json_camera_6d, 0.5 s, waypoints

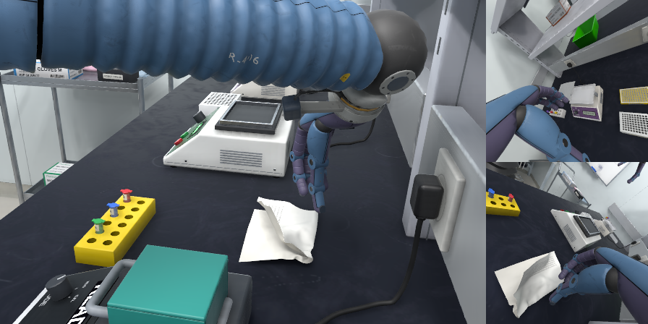R 101 46 636, -3 92 38, -24 -38 89, 30, tips 15 22 145, 23 65 141, 6 68 141, -11 69 138. L -122 -505 1144, -2 92 40, -82 21 -53, 116, tips 15 27 139, 23 -111 142, 6 -111 142, -10 -112 137. Camera 373, 2 -92 -40
{"right": {"position": [0.101, 0.046, 0.636], "rotation": [-0.970, 0.070, -0.232, -0.241, -0.379, 0.894], "gripper": 0.030, "thumb": [0.015, 0.022, 0.145], "index": [0.023, 0.065, 0.141], "middle": [0.006, 0.068, 0.141], "ring": [-0.011, 0.069, 0.138]}, "left": {"position": [-0.122, -0.505, 1.144], "rotation": [0.566, 0.342, -0.750, -0.824, 0.208, -0.526], "gripper": 0.116, "thumb": [0.015, 0.027, 0.139], "index": [0.023, -0.111, 0.142], "middle": [0.006, -0.111, 0.142], "ring": [-0.010, -0.112, 0.137]}}

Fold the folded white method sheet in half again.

{"right": {"position": [0.102, 0.057, 0.630], "rotation": [-0.998, -0.001, -0.056, -0.051, -0.388, 0.920], "gripper": 0.039, "thumb": [0.015, 0.014, 0.144], "index": [0.023, 0.068, 0.142], "middle": [0.006, 0.069, 0.142], "ring": [-0.011, 0.069, 0.138]}, "left": {"position": [-0.122, -0.505, 1.144], "rotation": [0.566, 0.342, -0.750, -0.824, 0.208, -0.527], "gripper": 0.116, "thumb": [0.015, 0.027, 0.139], "index": [0.023, -0.111, 0.142], "middle": [0.006, -0.111, 0.142], "ring": [-0.010, -0.112, 0.137]}}
